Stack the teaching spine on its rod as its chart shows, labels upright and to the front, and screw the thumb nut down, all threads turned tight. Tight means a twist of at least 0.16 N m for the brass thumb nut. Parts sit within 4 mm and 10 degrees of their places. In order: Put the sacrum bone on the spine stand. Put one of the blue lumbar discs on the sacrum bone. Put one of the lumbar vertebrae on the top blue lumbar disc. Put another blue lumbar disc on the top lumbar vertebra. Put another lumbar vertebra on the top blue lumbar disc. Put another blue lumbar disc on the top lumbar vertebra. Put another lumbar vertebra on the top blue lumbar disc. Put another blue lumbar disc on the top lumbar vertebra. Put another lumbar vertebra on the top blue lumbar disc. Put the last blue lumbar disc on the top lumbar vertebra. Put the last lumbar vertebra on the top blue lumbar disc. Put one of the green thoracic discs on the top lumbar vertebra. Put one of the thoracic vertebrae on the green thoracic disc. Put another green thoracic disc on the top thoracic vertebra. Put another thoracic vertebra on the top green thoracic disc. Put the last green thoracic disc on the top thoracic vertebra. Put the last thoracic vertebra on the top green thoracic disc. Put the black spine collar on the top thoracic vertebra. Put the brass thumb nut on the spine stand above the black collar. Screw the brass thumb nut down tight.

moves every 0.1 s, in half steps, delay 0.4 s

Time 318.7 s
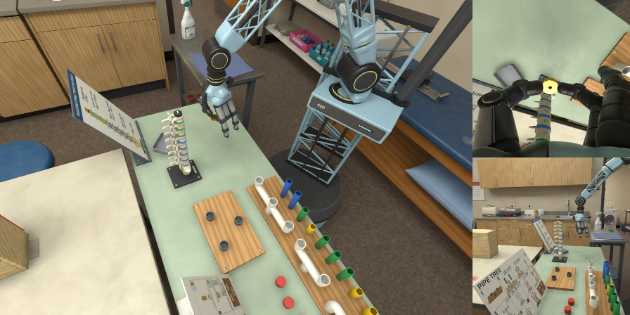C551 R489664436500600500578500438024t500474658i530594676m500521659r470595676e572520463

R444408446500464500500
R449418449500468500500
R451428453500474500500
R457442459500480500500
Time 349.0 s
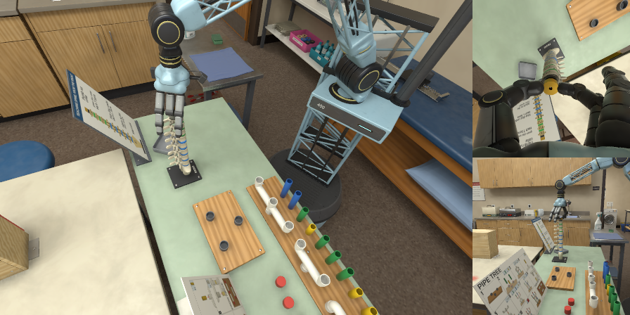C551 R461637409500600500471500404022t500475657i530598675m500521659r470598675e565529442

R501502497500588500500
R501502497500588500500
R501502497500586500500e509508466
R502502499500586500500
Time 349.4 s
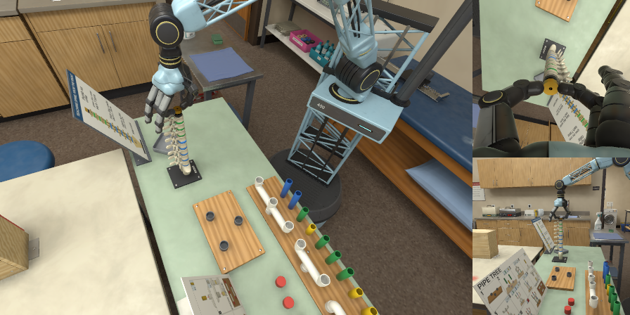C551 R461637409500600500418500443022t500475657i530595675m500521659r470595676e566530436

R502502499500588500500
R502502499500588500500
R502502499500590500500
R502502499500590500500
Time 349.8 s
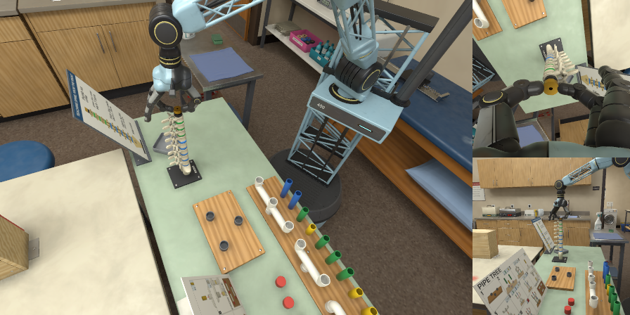C551 R461637409500600500401500514022t500475657i530595675m500521659r470595676e568532430

R502502499502590499500
R502502499502592499500
R503502501500592500500
R503504501500590500500
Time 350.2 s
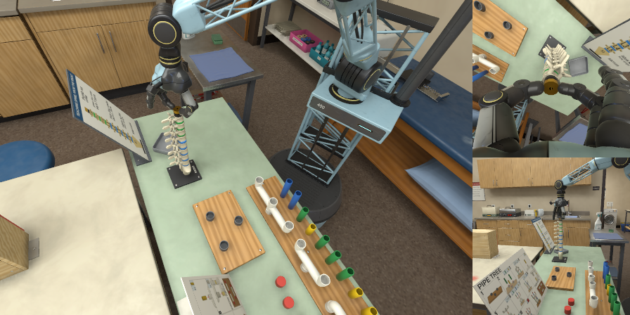C551 R461637409500600500426500568022t500476657i530595675m500522659r470595676e570533424

R503504501500590500500
R504502500502592499500
R504504500502592499500e509522459
R504504500500576500500
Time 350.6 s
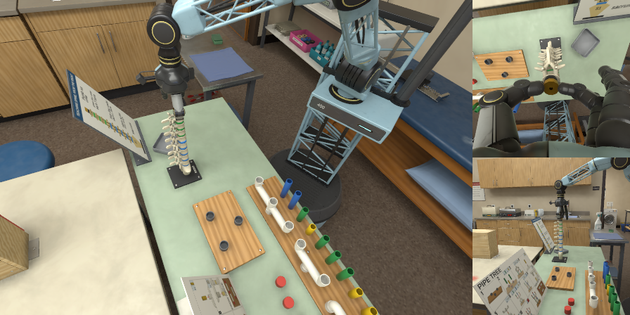C551 R461637409500600500495500600022t500476657i530595675m500522659r470595676e571536417

R504502500500540500500
hold
hold
Rt500510496i500499501m500482491r500499501
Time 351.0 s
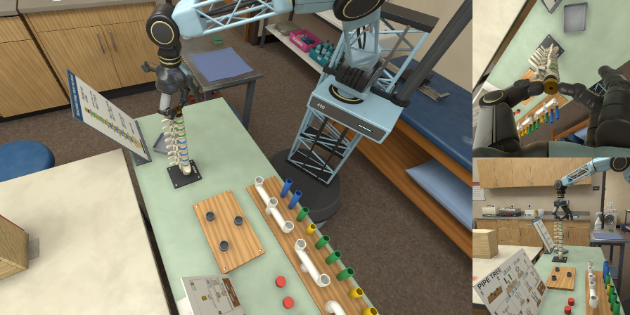C551 R461637409500600500553500585022t500476657i530595675m500521659r470595676e573540410

Rt500504499m500492497
Rt500499500i500500499m500499500r500500499
Ri500500499m500501500r500500499
hold
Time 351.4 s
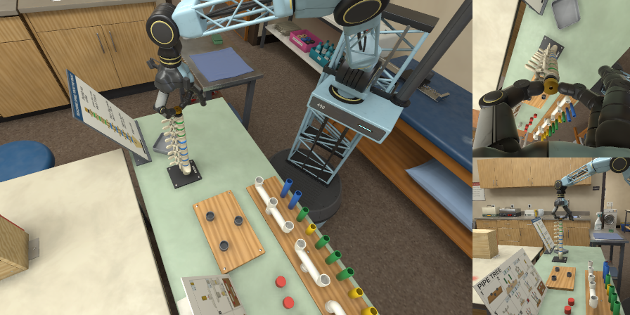C551 R461637409500600500562500579023t500475657i530595676m500521659r470595676e573540410

R502504499t500500499i500501500m500501500r500501500
Rt500498500i500503499m500502500r500503499
Rt500496500m500504500
Rt500496500
Ri500502499r500502499
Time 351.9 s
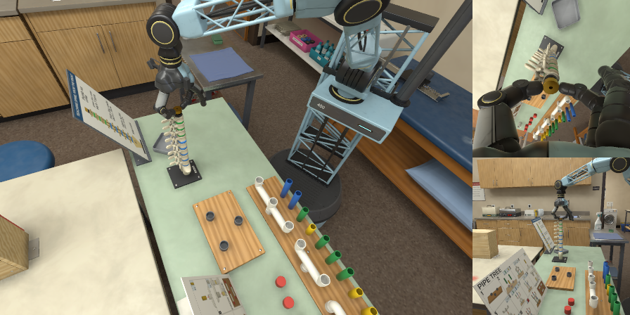C551 R461637409500600500561500579026t500474657i530595675m500523660r470595675e573540409

R501500502500498500500t500499500i500514493r500514492
R500500500500470500500t500500501i500519489r500519489
R498500501500432500500
R498498501501412502500i500514490r500515490
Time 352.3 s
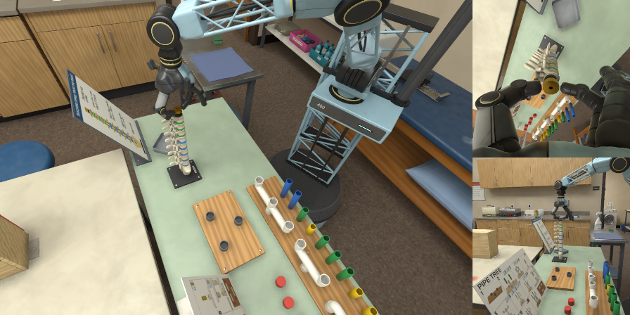C551 R462637409500600500561500579033t500470657i530597674m500527660r470597674e573540409

R500498500500408500500i500510492r500510492
R499498498500410500500i500508494r500508494
R497500499500410500500
R499500498500408500500i500502498
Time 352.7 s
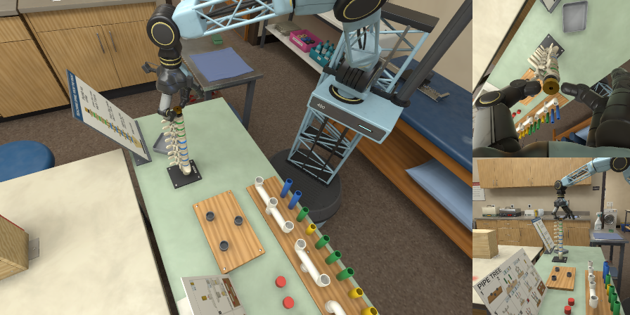C551 R461637409500600500523500597034t500470658i530616664m500527660r470617663e572538414

R500498500500410500500
R500498500500410500500
R499498498500410500500i500505496
R501498497498410501500i500505496
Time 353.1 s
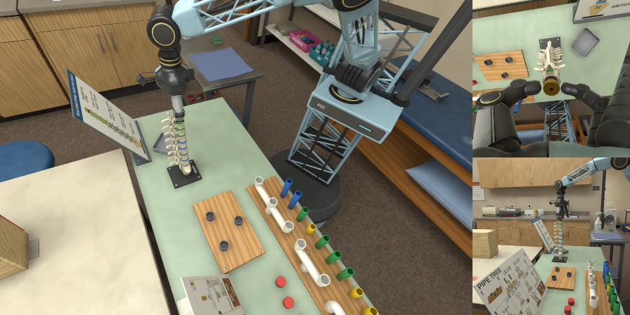C551 R461637409500600500455500589034t500470658i530625657m500527660r470625657e570534421

R500500500499412498500
R501500502500414500500e492496521
R502500499500414500500
R503498498500412500500
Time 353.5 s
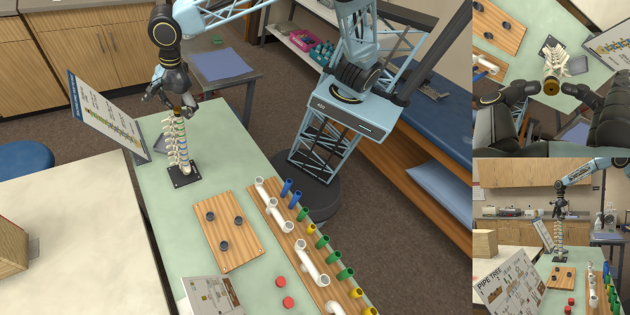C551 R461637408500600500408499540034t500470658i530623659m500527660r470625657e569532428

R500498500500412500500
R500500500500414500500
R502500499500414500500
R501498502500412500500
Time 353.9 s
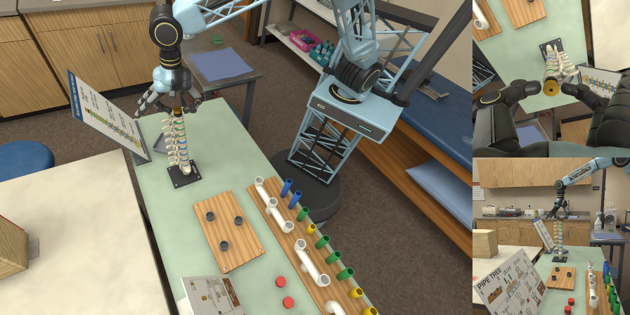C551 R461637408500600500403500474034t500470658i530625657m500527660r470625657e567531433

R501498502500412500500
R501500502500414500500
R502500499500414500500
R500500500500412500500
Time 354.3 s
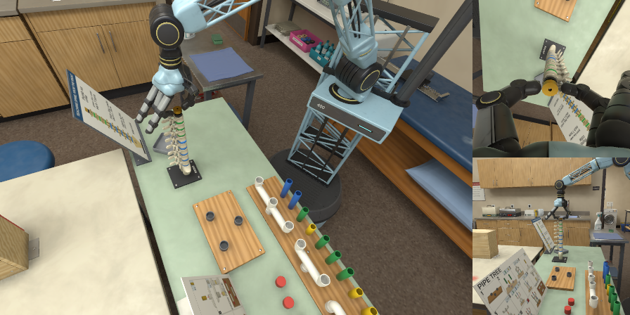C551 R461637408500600500441500419034t500470658i530625657m500527660r470625657e565530439

R501500502500412500500
R501498502500414500500
R501498502500414500500
R501500502500414500500
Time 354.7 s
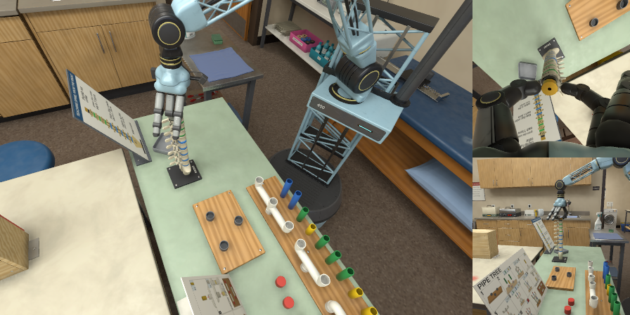C551 R461637408500600500504500400034t500470658i530625657m500527660r470625657e564529445

R501500502500412500500
R500500500500412500500
R498500501500414500500
R498500501500422500500t500502500m500498500
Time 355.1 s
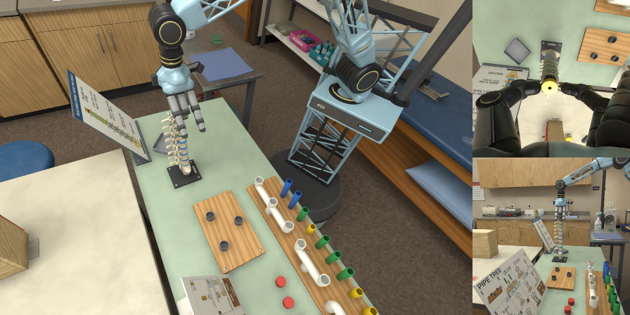C551 R462637409500600500565500424034t500470658i530625657m500527660r470625657e562529451

R500500500500452500500t500505500m500495500
R500500500500482500500
Rt500504500m500495500
Rt500498500m500495500
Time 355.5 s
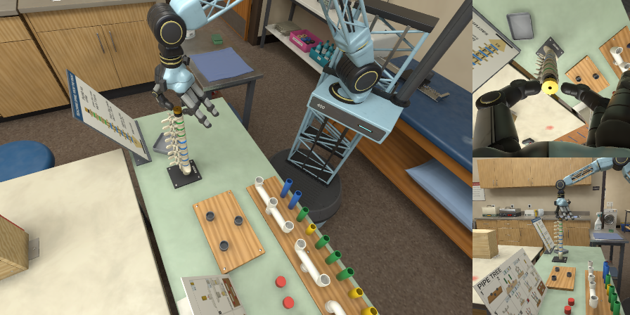C551 R461637409500600500599500483032t500471658i530625657m500527660r470625657e559530457

Rt500501499i500499501m500496499
Rt500506496i500496504m500489494r500496503
R500500500500508500500t500512494i500493506m500483490r500493506
R500500500500540500500t500512494i500492507m500482490r500492507
R502498499500574500500t500513495i500492506m500481491r500492506
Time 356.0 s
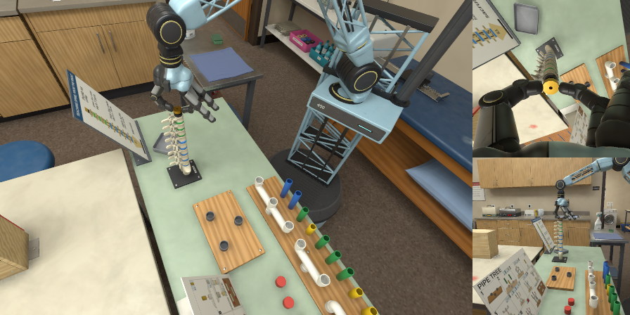C551 R462637409500600500599500486026t500472658i530625657m500522660r470625657e559530457

R502498499500588500500i500492506r500492506
R502500499500588500500i500492506r500492506
R502500499500588500500i500492505m500481490r500492505
R502500499500588500500i500492505r500492505
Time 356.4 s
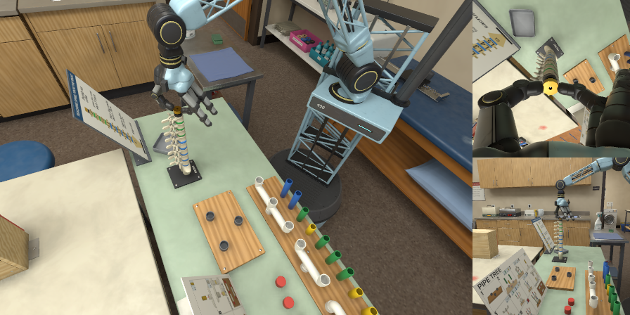C551 R461637409500600500587500451022t500474657i530615665m500520659r470615665e560530455

R501500497500586500500i500496502r500496502e510498467
R501500497500586500500i500495503r500495503
R501500497500588500500i500495503r500495503
R502500499499588498500
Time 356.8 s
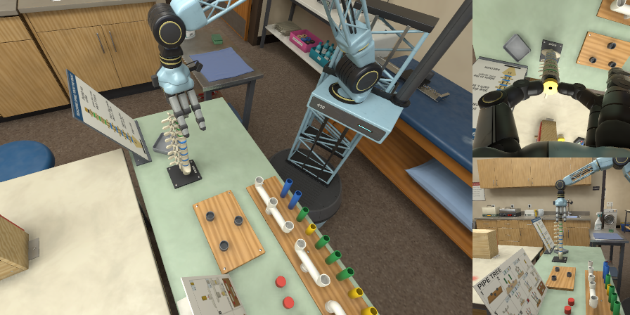C551 R461637409500600500545500411022t500475657i530607671m500521659r470606671e562529449

R502500499499588498500
R501500497500588500500
R501500497500586500500
R501502497500586500500
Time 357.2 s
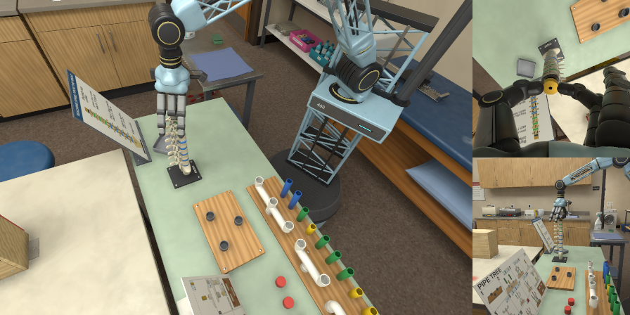C551 R461637409500600500471500404022t500475657i530601674m500521659r470601674e564529443

R501502497500588500500
R501502497500588500500
R501502497500588500500
R502502499500588500500
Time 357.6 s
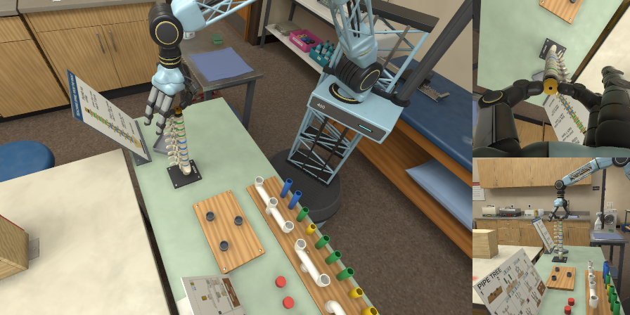C551 R461637409500600500418500443022t500475657i530601674m500521659r470600674e566530438

R502502499500586500500
R501502497500586500500
R501502497500588500500
R502502499502590499500
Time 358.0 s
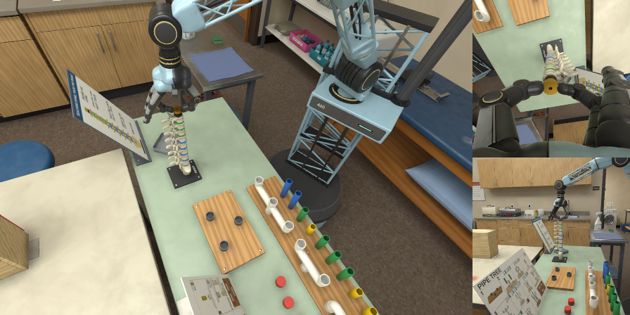C551 R461637409500600500400500506022t500475657i530601674m500521659r470600674e567531432

R502502499502590499500e510514460
R502502499500578500500
R502502499501562502500
R502502499500548500500
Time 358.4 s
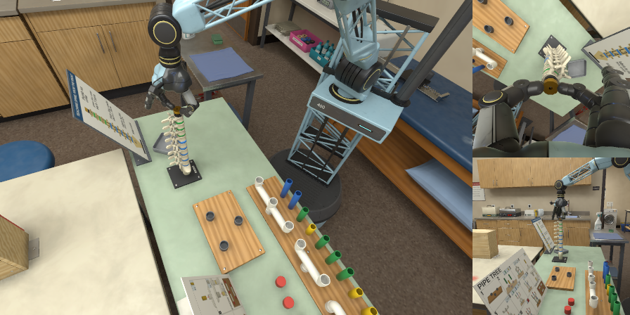C551 R461637409500600500426500568022t500475657i530601674m500521659r470600674e569533426

R502502499500538500500
R502502499502530499500
R502502499502526499500
R502502499500522500500
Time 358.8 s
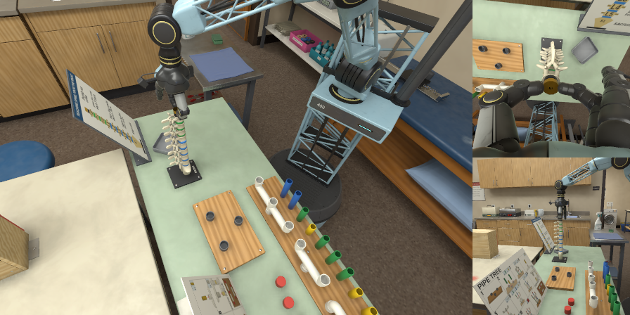C551 R461637409500600499463500593022t500475657i530601674m500521659r470600674e571534420

R502502499500518500500
R500502500500516500500
R500502500500514500500
hold
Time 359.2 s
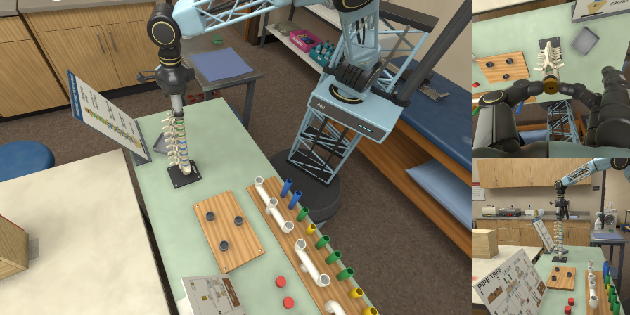C551 R461637409500600500478500598023t500475657i530601674m500522659r470600674e571535418

hold
R503502501500514500500
R503502501500524500500
R503502501500524500500
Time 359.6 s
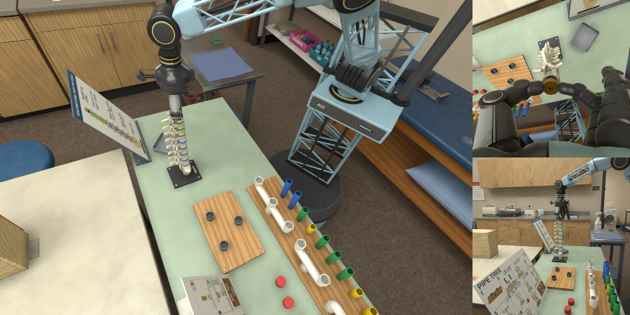C551 R461637409500600500486500599023t500475657i530601674m500522659r470600674e571536418

R504502500500522500500
R506502498502520499500
R504502500502516499500
R503504501500512500500
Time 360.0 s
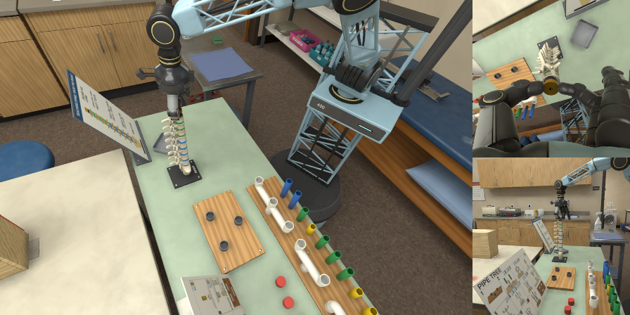C551 R460637409500600500499500600022t500475657i530601674m500521659r470600674e571536416

R503502501500508500500
R503502501500506500500
hold
hold
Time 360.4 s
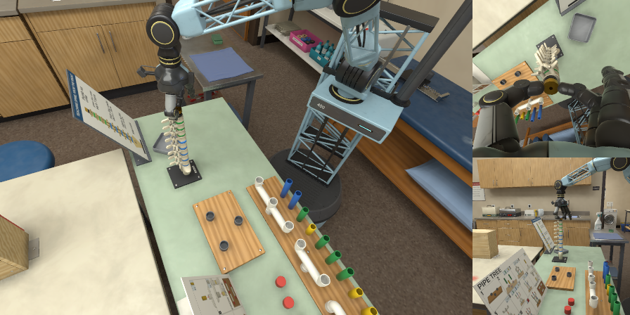C551 R461637409500600500512500599022t500476657i530601674m500521659r470600674e572537415

Rt500508496i500499500m500484492
Rt500503499i500499500m500494498
Rt500499500i500501500m500499500
Ri500501500m500501500
Rt500499500
R500500500t500499500m500501500
Rt500497500m500502500
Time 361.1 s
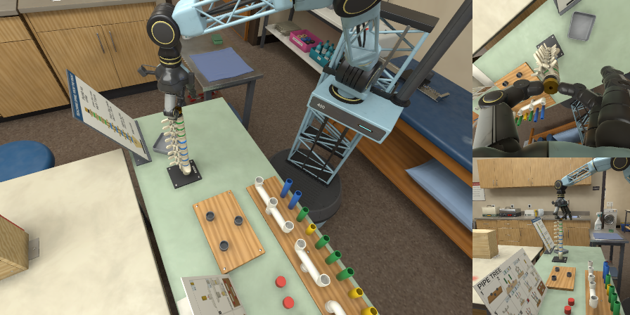C551 R461637409500600500514500599024t500475657i530600674m500522660r470600674e572537415

Rt500492502i500508495m500507500r500508495
Rt500489501i500512492m500510500r500514491
R501498502t500493500i500513492m500507500r500514491
R501494502t500497500i500513491r500514490
R500486500i500512490r500512491
